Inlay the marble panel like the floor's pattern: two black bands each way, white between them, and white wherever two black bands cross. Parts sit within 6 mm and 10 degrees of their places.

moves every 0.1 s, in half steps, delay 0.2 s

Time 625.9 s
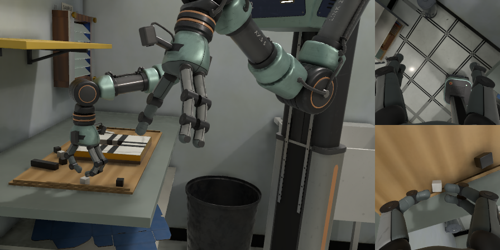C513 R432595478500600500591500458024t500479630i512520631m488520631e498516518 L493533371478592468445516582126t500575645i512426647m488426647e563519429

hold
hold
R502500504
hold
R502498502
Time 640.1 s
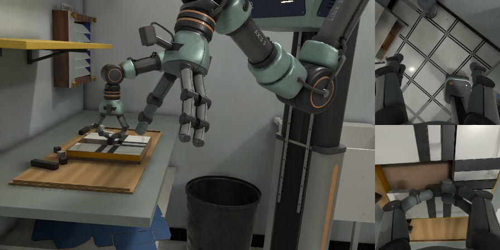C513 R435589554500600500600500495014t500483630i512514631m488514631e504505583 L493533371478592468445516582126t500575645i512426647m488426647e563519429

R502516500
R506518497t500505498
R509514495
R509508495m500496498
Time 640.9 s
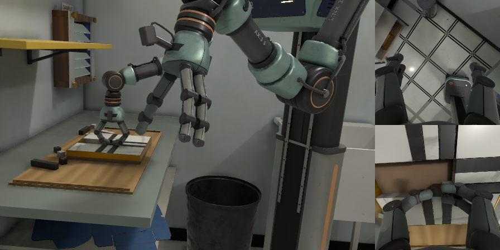C513 R436595553500600500600500495014t500483630i512514630m488514630e505508580 L493533371478592468445516582126t500575645i512426647m488426647e563519429

Rt500496500i500504500m500504500
Rt500495500i500505500m500505500
Rt500497500
hold
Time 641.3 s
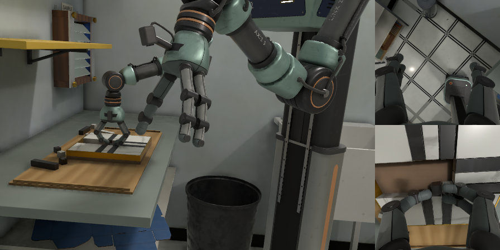C513 R436595553500600500600500495019t500480630i512516630m488517630e505508580 L493533371478592468445516582126t500575645i512426647m488426647e563519429

hold
hold
R502496500500502500500
R504486498500504500500
R504476496500508500500i500501500
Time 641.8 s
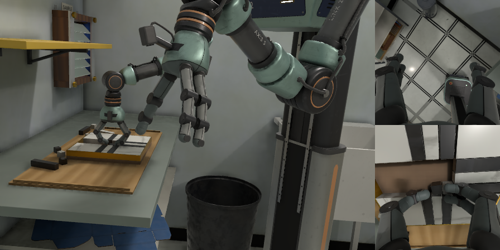C513 R436595553500600500600500495024t500478630i512519630m488519630e505508580 L493533371478592468445516582126t500575645i512426647m488426647e563519429

R509464491500518500500t500501499
R514456483500530500500
R518454480500536500500
R523456474500538500500
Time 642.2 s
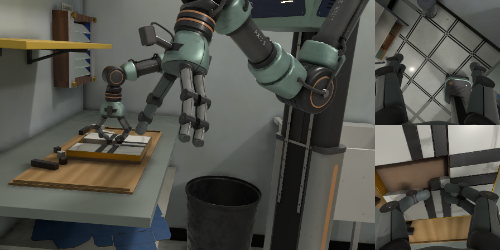C513 R437589552500600500599500485024t500478630i512520630m488520630e506506583 L493533371478592468445516582126t500575645i512426647m488426647e563519429

R526456467500538500500
R531454459498538500500
R535450454498538500500
R540450450500538500500
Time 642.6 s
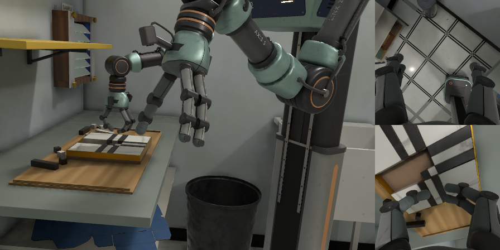C513 R441580545500600500590500457024t500478630i512520630m488520630e507503587 L493533371478592468445516582126t500575645i512426647m488426647e563519429

R540448450500540500500
R535450454500540498500
R531454459500538498500
R528458465500538500500
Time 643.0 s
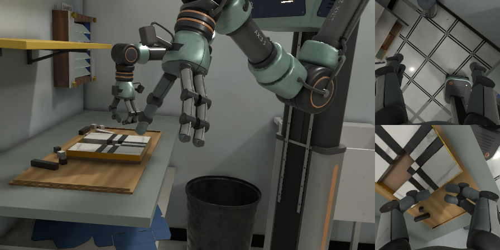C513 R449569535499600500574501433024t500478630i512520630m488520630e509503588 L493533371478592468445516582126t500575645i512426647m488426647e563519429

R521466474500538500500
R519470478498538500500
R512478485498530500500
R509486493500520500500
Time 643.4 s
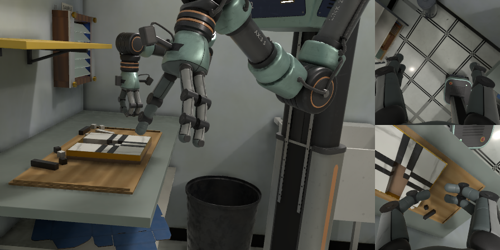C513 R454561528500600500552500415024t500478630i512520630m488520630e510505586 L493533371478592468445516582126t500575645i512426647m488426647e563519429

R504492496500510500500
hold
hold
hold
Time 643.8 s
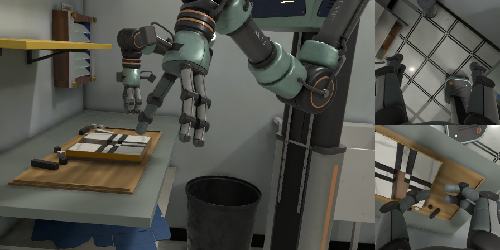C513 R455558526500600500541500409024t500478630i512520630m488520630e510505585 L493533371478592468445516582126t500575645i512426647m488426647e563519429

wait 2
B502492494
B506478484
B510464473
B513453465
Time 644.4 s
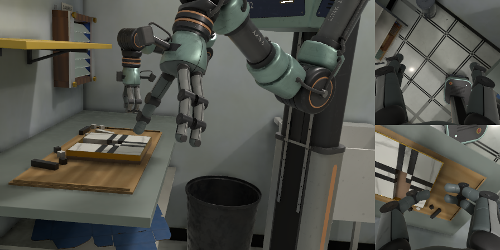C513 R455558529499600500540501408024t500478630i512520630m488520630e509505586 L491533373477592468446515583126t500575645i512426647m488426647e562519429

R490506513498500498500 B515446461
B516444459
B514449462
B511457467
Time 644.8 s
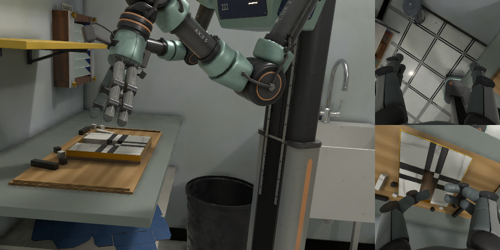C513 R442559558500600500530500405024t500478630i512520630m488520630e504505606 L461533399474592471456516588126t500575645i512426647m488426647e541519445

B508471478
B504486488
hold
R505494491
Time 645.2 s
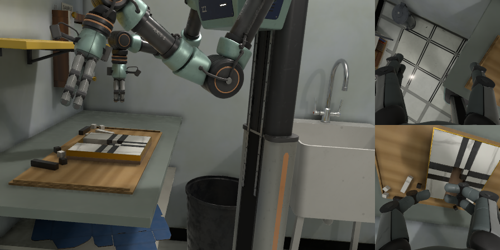C513 R436559582500600499521499402024t500478630i512520630m488520630e501505626 L441532423472592472463517592126t500575645i512426647m488426647e523519462

hold
hold
hold
hold
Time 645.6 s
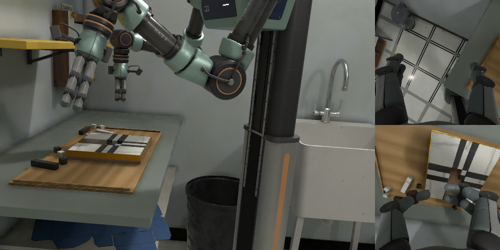C513 R437558580500600500521500402024t500478630i512520630m488520630e501506627 L442533420472592473463516592126t500575645i512426647m488426647e522519462

hold
hold
hold
hold
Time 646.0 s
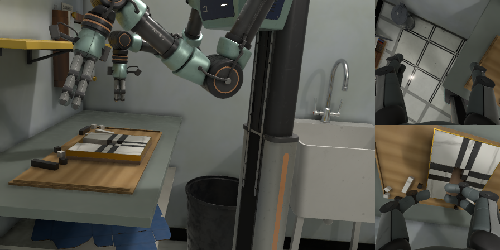C513 R436559581500600500521500402024t500478630i512520630m488520630e501505627 L441533422472592473464516592126t500575645i512426647m488426647e521519463

R502502500 L502502500
R502514502e498516498 L500514502e498514500
R502530502e498532500 L502530502e498532500
R502542500e500544498 L504542500e500542500
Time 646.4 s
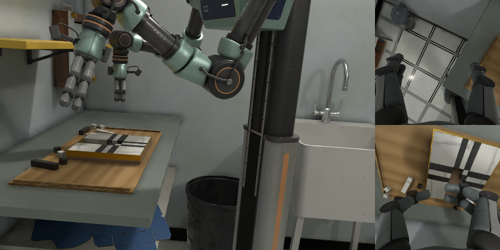C513 R436559581500600500521500402024t500478630i512520630m488520630e501506627 L441533421472592473463516592126t500575645i512426647m488426647e522519463

R502550498e503550492 L502550498e504544500
R502548498e503548492 L502548498e502542500
R502540498e500544496 L504540498e500540498
R502536498e498542498 L504538498e498540498
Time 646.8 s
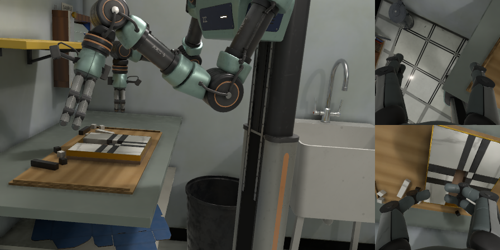C513 R436569581500600500521500402024t500478630i512520630m488520630e502514626 L441544422472592473464516592126t500575645i512426647m488426647e522527463

R502534500e498540500 L502536498e498540498
R502536500e498540500 L502538500e498540500
R502540498e500542498 L502540500e498540500
R502538498e498542498 L502536500e498540500
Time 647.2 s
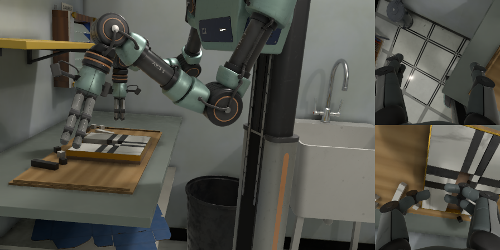C513 R436578581500600500521500402024t500478630i512520630m488520630e502523626 L441552421472592473463516592126t500575645i512426647m488426647e522536463

R502532500e496538502 L502532498e496540498
R502524500e493532507 L502524498e492536497
Re495518506 L502512498e494520497
hold
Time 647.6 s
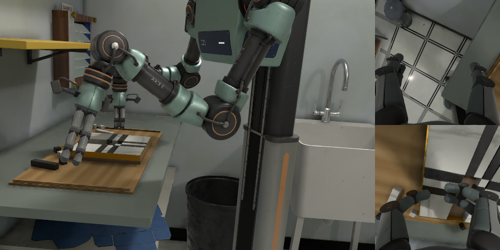C513 R436586581500600500521500402024t500478630i512520630m488520630e502532626 L441560421472592473464516592126t500575645i512426647m488426647e522545463

hold
hold
hold
R497500510500502500500
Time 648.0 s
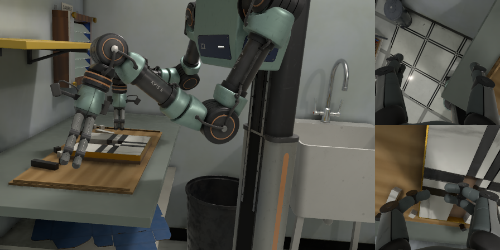C513 R436587581500600500521500402024t500478630i512520630m488520630e501534627 L441561421472592473463516592126t500575645i512426647m488426647e521548463

R487500523500504500500 L502498500
R471502545500506500500
R459502564500510500500
R449502579500516500500
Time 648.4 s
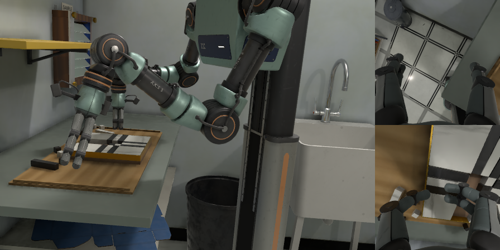C513 R434587584500600500519500402024t500478630i512520630m488520630e500531629 L441561421472592473464516592126t500575645i512426647m488426647e521548463

R442502588500518500500
R442504590500522502500
R442504586500526502500
R442502590502526500500
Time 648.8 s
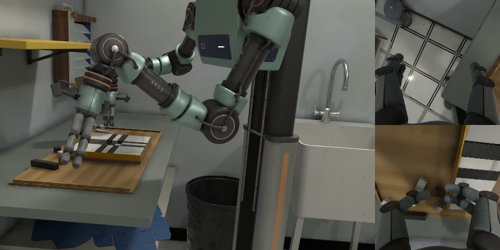C513 R422588602501600500508500400024t500478630i512520630m488520630e492520638 L441561422472592473464516592126t500575645i512426647m488426647e521548463

R444502586502524500500
R442504588502524502500
R442506588502522502500
R447514581502516500500
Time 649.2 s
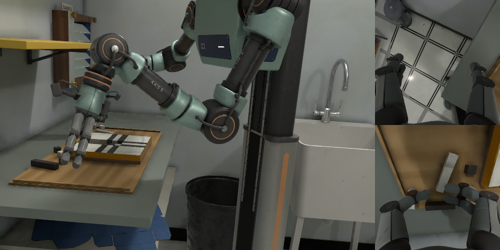C513 R408589622501600500488500401024t500478630i512520630m488520630e486516638 L441561422472592473464516592126t500575645i512426647m488426647e521548463

R454520569502510500500
R468524549502508500500
R483520528502504502500
R495510511
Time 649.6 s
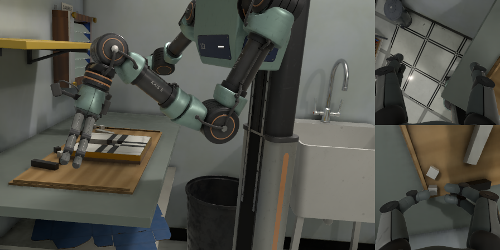C513 R397593639501600499476499403024t500478630i512520630m488520630e475520630 L441561422472592473464516592126t500575645i512426647m488426647e521548463

hold
hold
hold
R502506498500502500500
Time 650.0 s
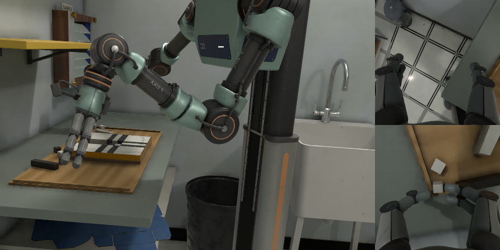C513 R395596641500600500475500403024t500478630i512520630m488520630e472520627 L441561422472592473463516592126t500575645i512426647m488426647e521548463

R500514496
R502516496
R502512498
R502506500
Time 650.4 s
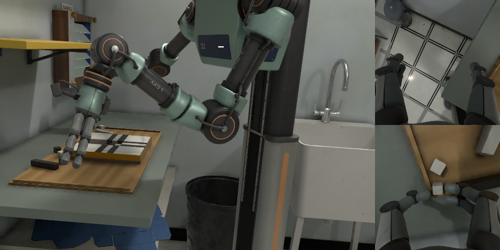C513 R395598641500600500475500403024t500478630i512520630m488520630e471521626 L441561422472592473463516592126t500575645i512426647m488426647e521548463

hold
R504498498
Rt500504500i500496500m500496500
Rt500505500i500495500m500495500
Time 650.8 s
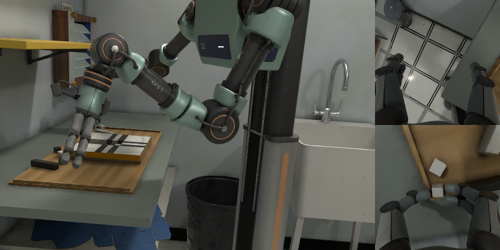C513 R395600641500600500475500403024t500478630i512520630m488520630e471522624 L441561422472592473463516592126t500575645i512426647m488426647e521548463

Rt500505500i500495500
Rt500504500i500495500m500495500
Rt500498500i500499500m500499500
Rt500500498i500498499m500498499
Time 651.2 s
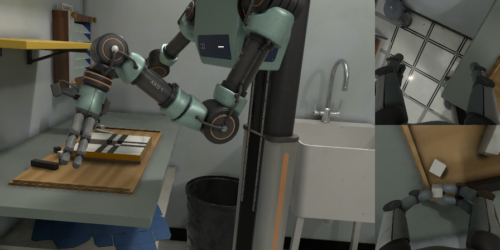C513 R395600641500600500475500403016t500483630i512516631m488516631e471522624 L441561422472592473463516592126t500575645i512426647m488426647e521548463

R502496498t500502497
R502484500t500504498i500497499m500497499
R504470498
R507456493500504500500m500497499
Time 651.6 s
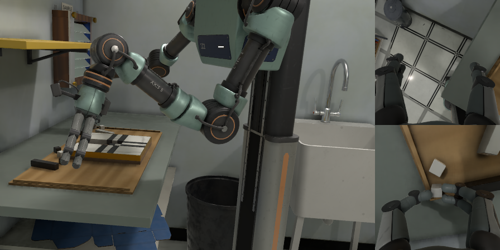C513 R395600641500600500475500403015t500482629i512515630m488515630e471522624 L441561421472592473463516592126t500575645i512426647m488426647e521548463

R510448485500512500500t500504499i500497499m500496499
R517450474500522500500t500505498i500496498m500496498
R524460462500528500500t500506498m500495498
R532474447500534500500t500506497i500495498
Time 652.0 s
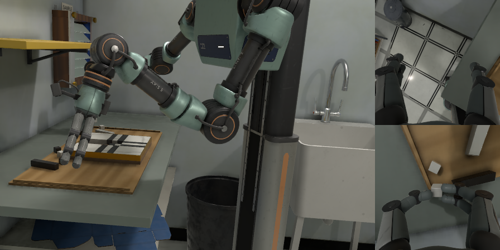C513 R396590639500600500468500405014t500483629i512514631m488514631e474519629 L441561422472592473464516592126t500575645i512426647m488426647e521548463

R540490434500538500500t500507497m500494498
R547496421500538500500t500507496m500494497
R552498411498538500500
R557498406498540500500
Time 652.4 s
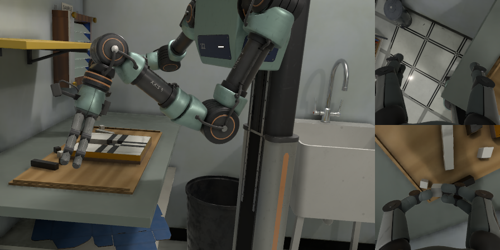C513 R403586627500600501445501416014t500483630i512514631m488514631e481516636 L441561422472592473463516592126t500575645i512426647m488426647e521548463

R557496406498540500500
R555496406498540500500
R557498404500540498500
R557498404500540498500
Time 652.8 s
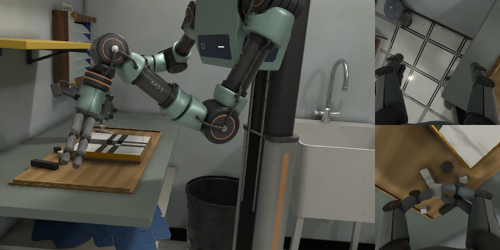C513 R415586607500600500424500436014t500483630i512514631m488514631e487518638 L441561422472592473463516592126t500575645i512426647m488426647e521548463

R555498408500538500500
R555498408500538500500
R555498408500538500500
R550496415500540500500
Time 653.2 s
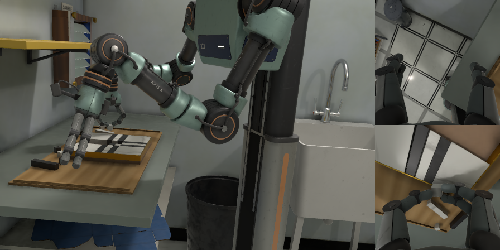C513 R425586589500600500410500457014t500483630i512514631m488514631e494530629 L441561422472592473463516592126t500575645i512426647m488426647e521548463

R542498428500538500500
R535504442498536500500
R527510457500532500500
R519512472500522498500
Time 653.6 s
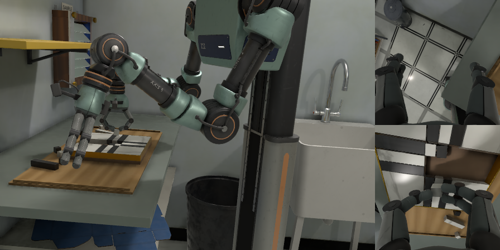C513 R436586570500600500401500486014t500483630i512514631m488514631e503545610 L441561421472592473463516592126t500575645i512426647m488426647e521548463

R514510481500514500500
R507506493500508500500
hold
R500498500
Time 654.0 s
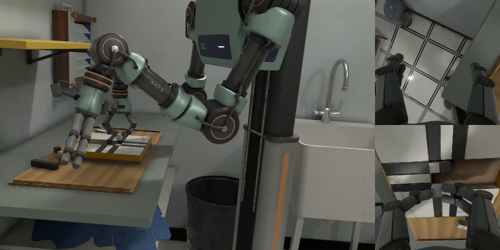C513 R440589563500600500400500505014t500483630i512514631m488514631e508550599 L441561421472592473463516592126t500575645i512426647m488426647e521548463

hold
hold
R502502500t500506497
R502508500m500495498
R502514500500500502500t500505497i500496498
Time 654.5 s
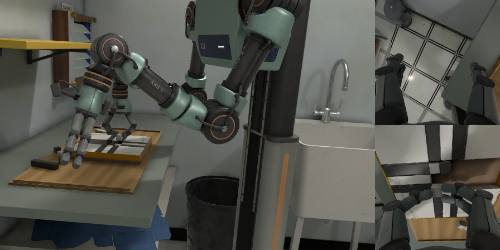C513 R440589563501600500400501505014t500483630i512514631m488514631e509550598 L441561421472592473463516592126t500575645i512426647m488426647e521548463

R502516500
R504516500m500496498
R504516502
R504510502
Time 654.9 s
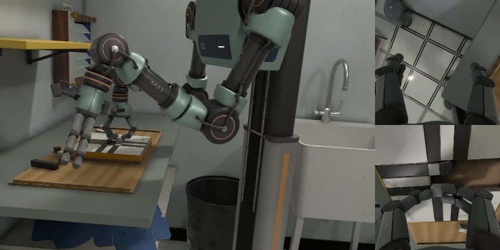C513 R440592563500600500400500505014t500483630i512514631m488514631e510551598 L441561421472592473463516592126t500575645i512426647m488426647e521548463

R504504502t500504498i500497499m500497498
Rt500501500i500499500m500499500
Rt500499500i500501500m500501500
Rt500497500i500502500m500502500
